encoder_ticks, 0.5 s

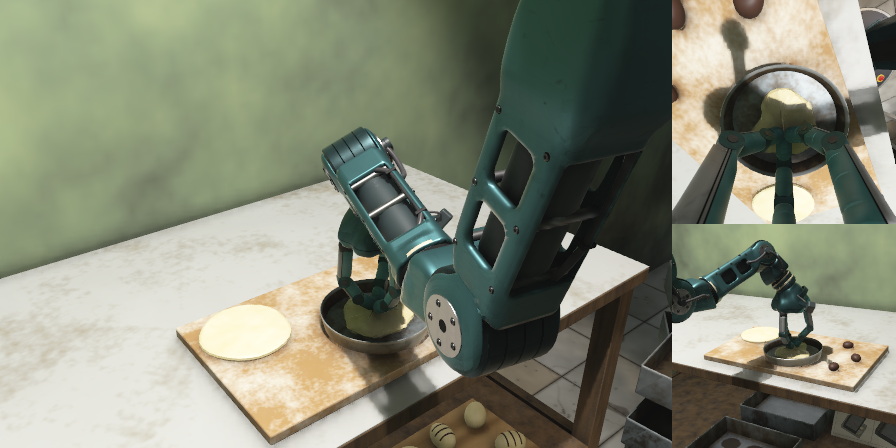R joints 21 10 97 -28 -78 -136, 434 -194 51, 0 0 -100, -39 92 0, 0, tips 0 -9 150, 8 5 150, -4 3 148. Torso joints 796. Base. Camera -59 361 543, 64 -63 -45, -71 -71 -2
2292,2157,3155,1728,1156,505,0,0,-9,150,8,5,150,-4,3,148,796,0,0,2048

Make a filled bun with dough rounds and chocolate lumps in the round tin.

2289,2153,3140,1723,1175,519,0,0,-5,147,0,0,144,0,0,145,796,0,0,2048
